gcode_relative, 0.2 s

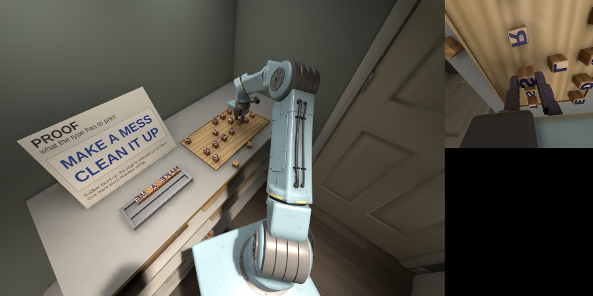R 639 -146 65, -1 0 -100, 87 49 0, 25. Head -18 49. Camera 14 160 645, 63 -21 -75, -31 -95 0

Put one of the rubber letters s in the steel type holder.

G91 G1 X-13.6 Y24.8 Z12.7 A0.0 B0.0 C0.0 S0.0
